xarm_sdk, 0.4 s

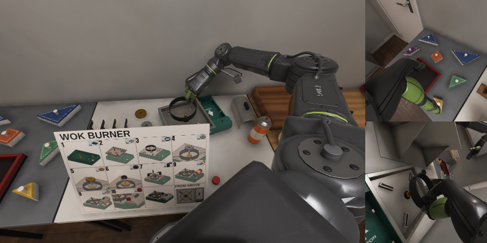R 485 -385 126, 29 17 -94, -17 98 12, 0, tips 14 41 123, 24 50 126, 7 52 125, -10 42 56, -22 42 51. L 615 330 322, -3 -41 -91, -84 -48 25, 96, tips 15 12 123, 21 -106 124, 4 -106 125, -13 -107 122, -28 -104 102. Base. Head -36 51. Camera 85 -46 617, 51 -37 -78, -59 -81 0
right.set_servo_cartesian([484.9, -385.0, 126.3, 172.8, 18.2, -172.2])
right.set_gripper_position(0)
right.move_thumb(14.1, 40.8, 123.5)
right.move_index(24.0, 50.1, 125.6)
right.move_middle(6.9, 52.1, 125.3)
right.move_ring(-9.9, 42.2, 55.9)
right.move_little(-22.0, 42.0, 50.6)
left.set_servo_cartesian([614.6, 329.5, 322.4, 164.7, -19.2, -55.1])
left.set_gripper_position(850)
left.move_thumb(15.0, 12.0, 123.1)
left.move_index(21.1, -105.7, 124.2)
left.move_middle(4.0, -106.2, 125.3)
left.move_ring(-12.6, -106.9, 121.5)
left.move_little(-28.2, -104.4, 102.2)
base.move(0.0, 0.0, 0.0)
head.move(-35.9, 50.8)

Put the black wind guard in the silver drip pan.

right.set_servo_cartesian([476.8, -395.7, 97.9, 172.1, 18.0, -166.5])
right.move_thumb(24.1, 82.8, 95.5)
right.move_index(16.2, 26.4, 112.8)
right.move_middle(3.9, 29.1, 109.3)
right.move_ring(-10.0, 42.4, 55.8)
right.move_little(-21.6, 42.0, 50.5)
left.set_servo_cartesian([615.2, 329.9, 320.9, 164.6, -19.2, -55.0])
base.move(-0.1, 0.1, 0.0)
